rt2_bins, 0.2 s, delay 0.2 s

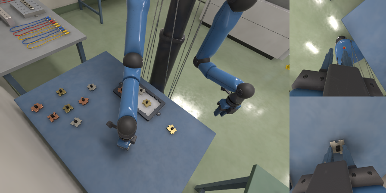R 610 -118 39, 0 0 -100, 99 -11 0, 29. L 327 364 88, 0 0 -100, 24 -97 0, 28. Base. Camera 834 -70 791, -58 -2 -81, -20 97 12

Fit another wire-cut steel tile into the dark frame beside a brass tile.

0 128 128 127 128 128 128 194 128 128 128 128 128 128 180 128 128 128
